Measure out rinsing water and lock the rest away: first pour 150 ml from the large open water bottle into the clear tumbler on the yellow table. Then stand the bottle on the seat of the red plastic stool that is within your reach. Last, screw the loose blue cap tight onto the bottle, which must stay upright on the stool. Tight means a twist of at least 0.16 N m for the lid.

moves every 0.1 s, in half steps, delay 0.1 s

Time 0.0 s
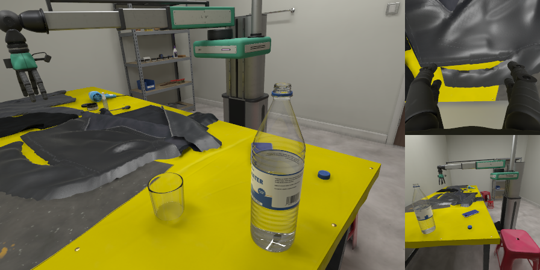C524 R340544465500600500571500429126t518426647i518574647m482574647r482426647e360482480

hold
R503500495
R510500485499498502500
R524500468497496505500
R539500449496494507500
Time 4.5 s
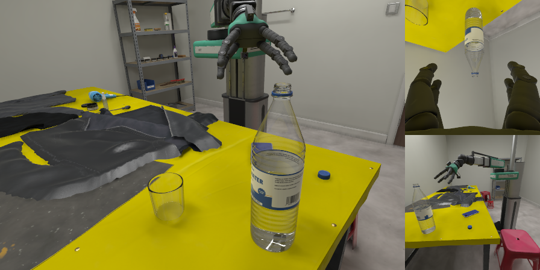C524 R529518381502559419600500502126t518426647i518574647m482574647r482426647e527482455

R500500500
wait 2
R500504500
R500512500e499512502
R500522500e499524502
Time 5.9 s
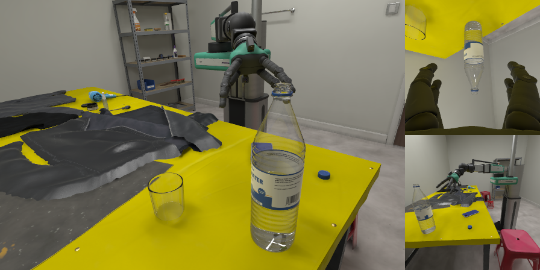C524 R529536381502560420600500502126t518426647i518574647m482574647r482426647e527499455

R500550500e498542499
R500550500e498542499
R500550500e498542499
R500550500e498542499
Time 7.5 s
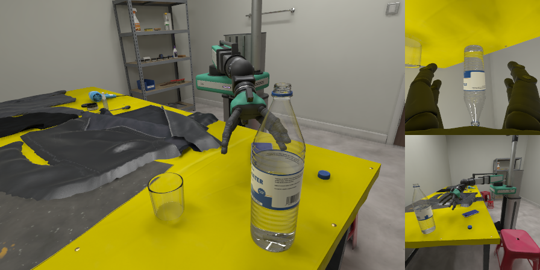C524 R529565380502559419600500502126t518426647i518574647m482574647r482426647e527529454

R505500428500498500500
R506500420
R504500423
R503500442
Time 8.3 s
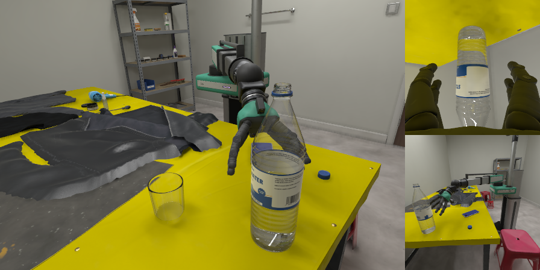C524 R531565356502559419600500503126t518426647i518574647m482574647r482426647e529529431

R500500500
R501500496t500504500i500496500m500496500r500504500
R500500486t500505500i500495500m500495500r500505500
R500500471
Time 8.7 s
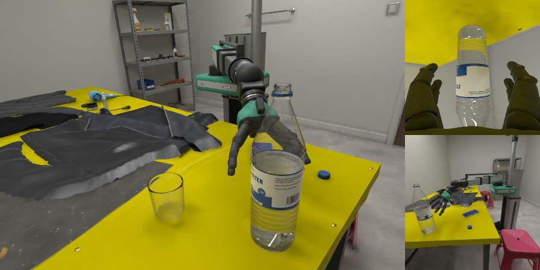C524 R531565356502559419600500503126t518428647i518571647m482571647r482429647e529529431

R501500452t500504500i500496500m500496500r500504500
R502500441t500503500i500496500m500496500r500504500
R500500440t500503500i500496500m500496500r500504500
R500500450i500500499m500500499r500500499
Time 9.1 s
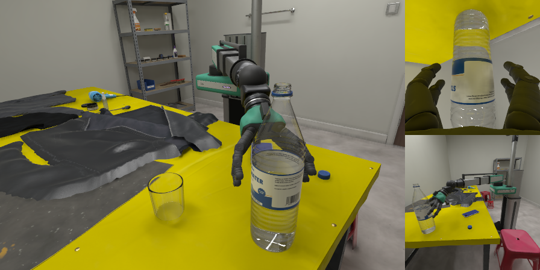C524 R531565345502559419600500503116t518434647i518566647m482566647r482434647e529529421

R500500464t500507502i500489502m500489502r500511502
R500498478t500501500i500499500m500499500r500501500
Rt500506501i500489502m500489502r500511502
R501500498t500498499i500504499m500504499r500496499
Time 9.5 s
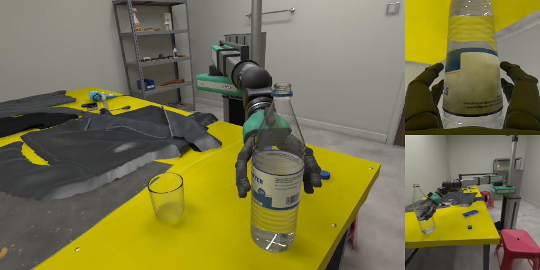C524 R532565338502559419600500503106t518438648i518560648m482560648r482440648e529529413

R500500500t500498499
hold
Rt500504499i500498499m500498499r500502499
Rt500507500
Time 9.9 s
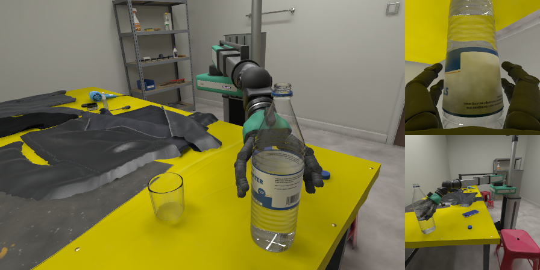C524 R532565338502559419600500503106t518439647i518561647m482561647r482439647e529529412

Rt500507500
Ri500496500m500496500r500504500
Rt500501500i500495500m500495500r500505500
Rt500501500i500495500m500495500
Rt500502500i500495500m500495500r500505500
Rt500503500i500495500m500495500r500505500
Rt500503500i500495500m500495500r500505500
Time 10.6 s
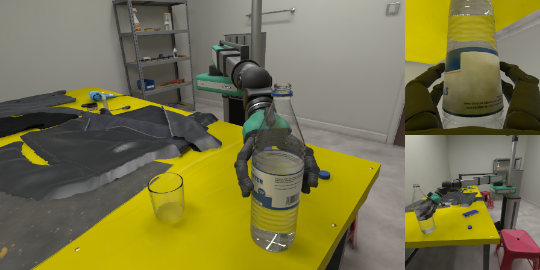C524 R532565338502559419600500503091t518446647i518552647m482552647r482448647e529529412

Rt500503500i500495500m500495500r500505500
Rt500503500i500495500m500495500r500505500
Rt500503500i500499500m500495500r500505500
Rt500504500i500501500m500495500r500505500
Rt500504500i500501500m500495500r500505500
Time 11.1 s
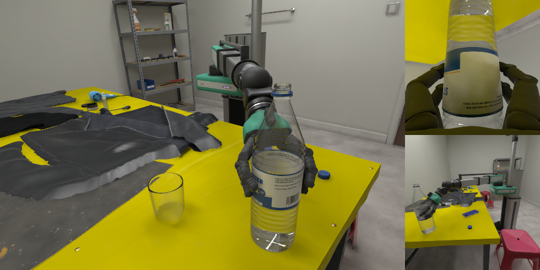C524 R532565338503559419600500503084t518449647i518549647m482547647r482453647e529529412

Rt500504500m500495500r500505500
Rt500499500m500495500r500505500
Rm500499500r500505500
Rr500501500
Rt500515499i500480499m500481497r500519497
Rt500529496i500460493m500462490r500537490
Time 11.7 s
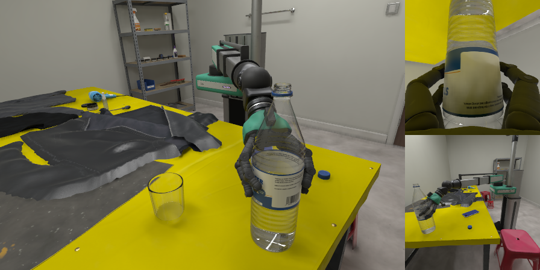C524 R531565338502559419600500503084t518450647i518551647m482543647r482459647e529529412

Rt500539491i500447485m500449481r500550480
Rr500547481
Ri500448485r500545482
Rm500453482
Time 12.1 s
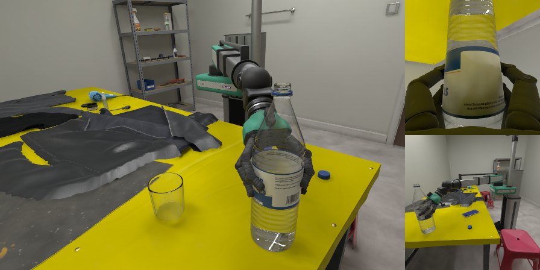C524 R531565337502559419600500503077t519455646i518547646m482538646r482465646e529529412

hold
R501498503
R501490503e501490503
R501474503e500474500
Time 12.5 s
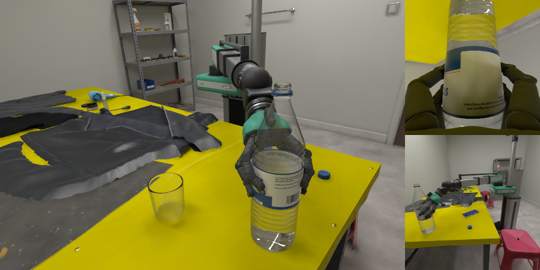C524 R531565337502559419600500503077t519455646i518547646m482538646r482465646e529529412

R501460503e500464500
R501460503e501466503
R501474503e500480500
Re498496499
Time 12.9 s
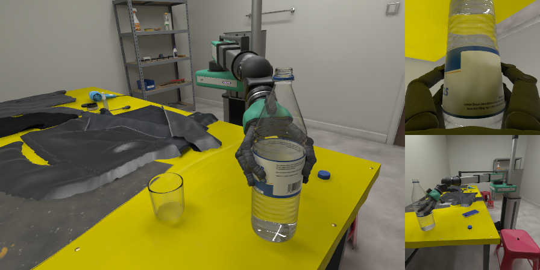C524 R532559338502559419600500503077t519455646i518547646m482538646r482465646e529522412

hold
hold
hold
R498498503501500496500
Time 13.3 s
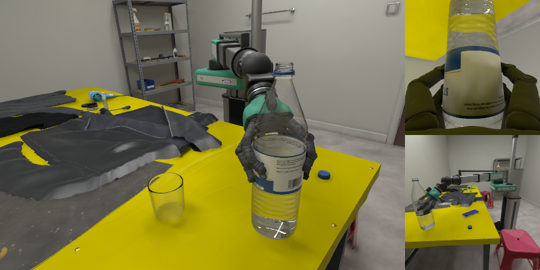C524 R532557338502559419600500503077t519455646i518547646m482538646r482465646e529521413

R497498505501502491500
R496498507501506484500
R496498509502510475500
R494498513503512471500
